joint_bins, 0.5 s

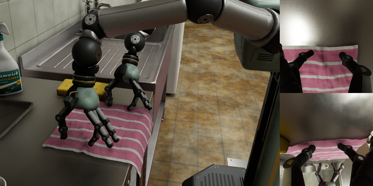R joints 103 -22 -118 57 -29 21 18, 559 345 22, 11 58 -81, -98 18 0, 56, tips 0 -37 145, 23 102 129, 0 37 147, -23 102 129. L joints -60 140 28 57 -66 24 -86, 625 601 49, 6 29 -96, 99 -17 1, 65, tips 0 42 145, 23 -103 129, 0 -40 147, -23 -102 129. Torso joints 666. Camera 381 1247 529, 11 -89 -45, -99 -14 4

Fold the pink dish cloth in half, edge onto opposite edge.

127 127 127 126 128 128 127 133 128 121 128 128 128 128 128 132 127 128 128 128 135 121 128 142 128 120 131 137 128 129 128 128 128 128 128 127 128 128 128 128 128
